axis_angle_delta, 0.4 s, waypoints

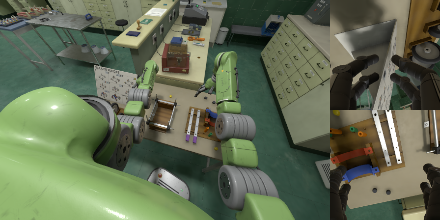R 635 34 253, 0 0 -100, 0 100 0, 126, tips 18 -74 147, 18 74 147, -18 74 147, -18 -74 147. L 537 565 142, -30 50 -81, -95 -9 29, 20, tips 18 18 147, 18 -18 146, -18 -18 146, -18 18 146. Base. Head 30 55. Camera 97 39 794, 49 28 -83, 50 -86 0

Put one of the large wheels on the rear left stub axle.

right position: 0.0 0.0 0.1
left position: 0.4 -1.1 0.5; rotation: -0.45 0.73 0.52 0.2; gripper: 2.0; thumb: 0.0 0.0 0.0; index: 0.0 0.0 0.0; middle: 0.0 0.0 0.0; ring: 0.0 0.0 0.0
base: 0.0 0.0 0.0
